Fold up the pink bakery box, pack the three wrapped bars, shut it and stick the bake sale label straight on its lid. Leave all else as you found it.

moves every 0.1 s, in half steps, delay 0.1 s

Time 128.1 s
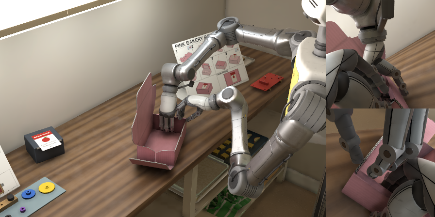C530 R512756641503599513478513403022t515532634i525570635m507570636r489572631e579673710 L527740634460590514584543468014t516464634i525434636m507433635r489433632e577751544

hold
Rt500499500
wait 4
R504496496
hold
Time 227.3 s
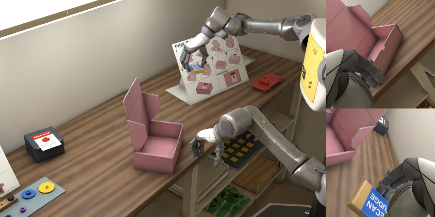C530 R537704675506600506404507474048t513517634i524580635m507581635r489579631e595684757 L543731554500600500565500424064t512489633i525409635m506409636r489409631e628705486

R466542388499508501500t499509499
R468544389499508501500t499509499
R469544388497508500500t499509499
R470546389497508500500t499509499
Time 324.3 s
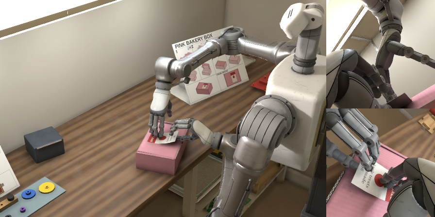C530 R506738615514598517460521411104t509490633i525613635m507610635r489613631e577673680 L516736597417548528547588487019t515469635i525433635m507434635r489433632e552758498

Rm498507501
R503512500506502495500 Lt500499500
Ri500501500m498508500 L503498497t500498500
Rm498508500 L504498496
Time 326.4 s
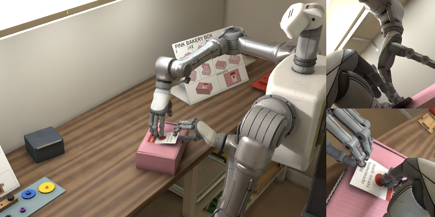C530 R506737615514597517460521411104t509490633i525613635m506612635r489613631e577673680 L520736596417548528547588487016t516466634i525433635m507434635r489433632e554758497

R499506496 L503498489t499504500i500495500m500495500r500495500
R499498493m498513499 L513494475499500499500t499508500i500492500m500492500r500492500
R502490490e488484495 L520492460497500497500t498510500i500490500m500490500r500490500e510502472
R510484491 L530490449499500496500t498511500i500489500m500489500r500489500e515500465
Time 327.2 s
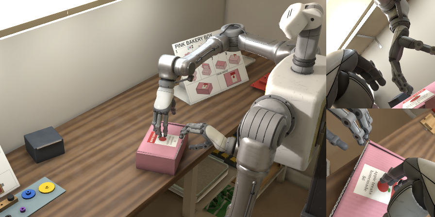C530 R511734613516597519460524412104t509490633i525613635m506617635r489613631e578670681 L528733582419552526550585485048t513481634i525417635m507417635r489416632e559758487

R519516494 L519494467
R509518498 L516494472499498499500
R503516497 L512496481499498499500
R501512499
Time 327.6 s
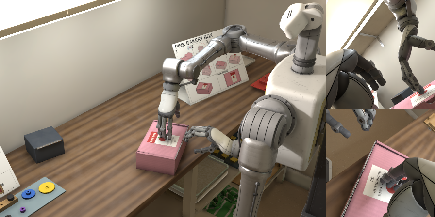C530 R514737612516597519460524412104t509490633i525613635m507612635r489613631e580672682 L532732575420554525552584484049t513482634i525417635m507416635r489416632e563758481

R503512500
hold
R503504500m500502501
R503496500
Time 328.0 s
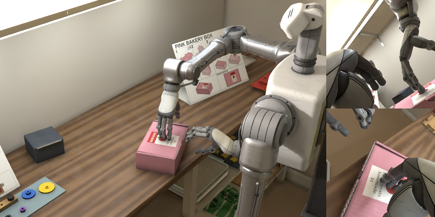C530 R514738612515597518460522411104t509490633i525613635m507611635r489613631e580673682 L532732575420555525552584484049t513482634i525417635m507416635r489416632e564758480

R506488500
R510482496m500502501
R520480493m499500500
R533486489m500499500
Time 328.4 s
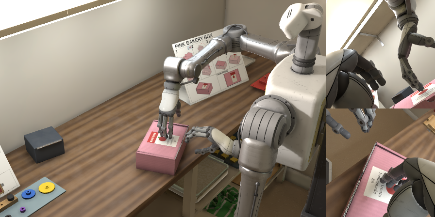C530 R515735612516597519460524412104t509490633i525613635m507614636r489613631e580671683 L532732575420555525552584484049t513482634i525417635m507416635r489416632e564758480

R536498489
R530510492 L501500499
R519516494
R507516496
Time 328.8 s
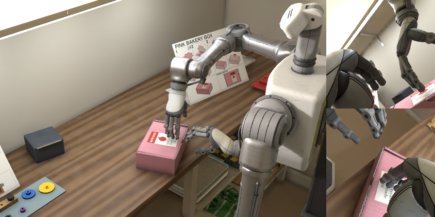C530 R522736610516597519460524412104t509490633i525613635m507613636r489613631e583671684 L532732575420555525552584484049t513482634i525417635m507416635r489416632e564758480

R502514496
R500512497
hold
R503508500
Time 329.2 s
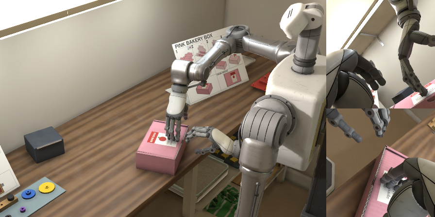C530 R522738610516597519460523411104t509490633i525613635m507611635r489613631e584673684 L532732575420555525552584484049t513482634i525417635m507416635r489416632e564758480

Rm500503500
hold
Rm499503500
Rm499504500
Rm499504501
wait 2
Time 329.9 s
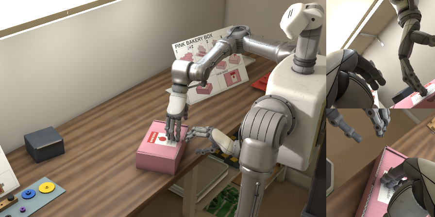C530 R522738610515597518460523411104t509490633i525613635m507611635r489613631e584673685 L532732575420555525552584484049t513482634i525417635m507416635r489416632e564758480

Rm499505501 L501500499
hold
Rm499506500
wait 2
R503474500503500497500m499506500
R504444507501502499500m499507500
R509432537497506503500m500500499
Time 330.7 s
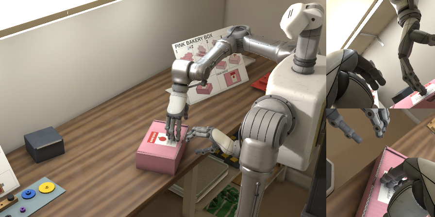C530 R522736610516597518460523411104t509490633i525613635m506615636r489613631e585672685 L532732575420555525552584484049t513482634i525417635m507416635r489416632e564758480

R518442570494512508500m501496500
R525456593489514512500e600466542
R526470600488516514500
R524476602487516512500m500499500
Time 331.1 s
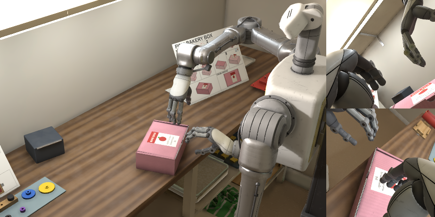C530 R525724623511599512453516413104t509490633i525613635m506614635r489613631e599664692 L532732575420555525552584484049t513482634i525417635m507416635r489416632e564758480

R523478598487516512500
R520480587489514512500
R516482569492512510500
R509490537
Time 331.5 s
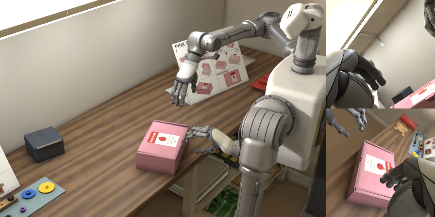C530 R529719643502600502442503419104t509490633i525613635m507613635r489613631e621661697 L532732575420555525552584484049t513482634i525417635m507416635r489416632e564758480

R502496511
hold
R500498494500500500500
hold
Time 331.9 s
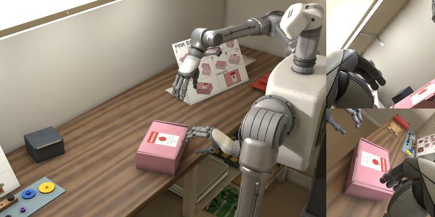C530 R530718649500600500440500420104t509490633i525613635m506613635r489613631e625660697 L532732575420555525552584484049t513482634i525417635m507416635r489416632e564758480

R503498497 L503498497
hold
hold
hold
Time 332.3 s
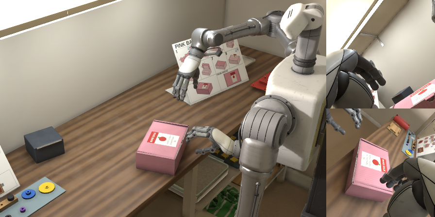C530 R530718649500600500440500420104t509490633i525613635m506613635r489613631e626660697 L533732575420555525552584484049t513482634i525417635m507416635r489416632e564758480

hold
hold
hold
hold
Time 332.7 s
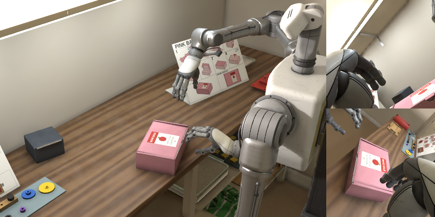C530 R530718649500600500440500420104t509490633i525613635m506613635r489613631e626660697 L533732575420555525552584484049t513482634i525417635m507416635r489416632e564758480

hold
hold
hold
hold
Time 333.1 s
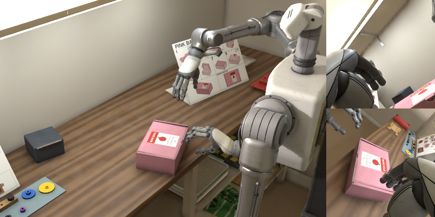C530 R530718649500600500440500420104t509490633i525613635m506613635r489613631e626660697 L533732575420555525552584484049t513482634i525417635m507416635r489416632e564758480

done
